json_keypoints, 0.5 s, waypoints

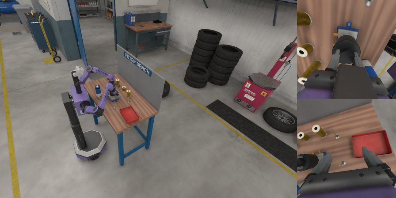R 484 -233 1274, 57 1 -82, 3 -100 0, 94. L 483 25 1183, 0 0 -100, -100 -9 0, 41. Base. Camera -13 -1639 2517, 43 62 -66, 86 -50 9
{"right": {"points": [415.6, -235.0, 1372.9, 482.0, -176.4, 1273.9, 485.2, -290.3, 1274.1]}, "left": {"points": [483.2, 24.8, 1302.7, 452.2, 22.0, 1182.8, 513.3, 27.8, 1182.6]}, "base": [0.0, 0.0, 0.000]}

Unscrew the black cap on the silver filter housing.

{"right": {"points": [415.5, -235.0, 1373.1, 481.9, -176.4, 1274.1, 485.1, -290.3, 1274.3]}, "left": {"points": [482.3, 25.6, 1302.8, 475.5, 0.3, 1182.9, 488.6, 50.2, 1182.7]}}
